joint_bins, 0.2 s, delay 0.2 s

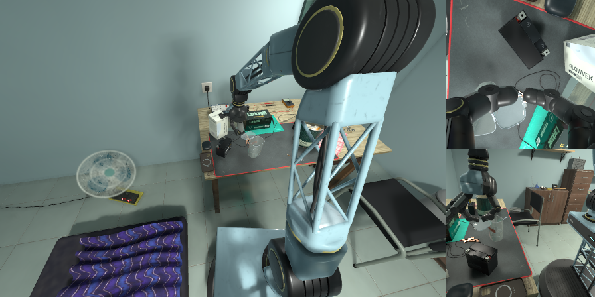R joints -8 21 7 105 -2 50 -9, 675 161 928, 7 4 -100, 90 43 8, 6, tips 0 -16 158, 30 123 159, 0 13 160, -30 125 157. Torso joints 348. Base. Head 2 48. Camera 19 206 1498, 67 2 -74, 3 -100 0

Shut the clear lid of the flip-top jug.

123 134 117 120 133 133 171 11 128 128 128 128 129 127 128 128 128 128 128 128 128 128 128 128 128 128
